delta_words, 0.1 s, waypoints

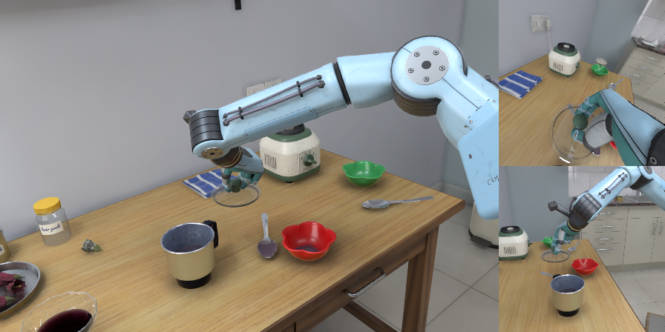R -66 438 865, -24 92 31, 77 -2 64, 20, tips 15 27 124, 23 63 126, 6 60 124, -10 43 56, -22 41 51. Camera 1370, -3 41 91, 100 8 0

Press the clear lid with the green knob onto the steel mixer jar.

R left 51 up 2 near 56 ccw 9 close 15t502511498i499491497m500496498r500500500l501500500
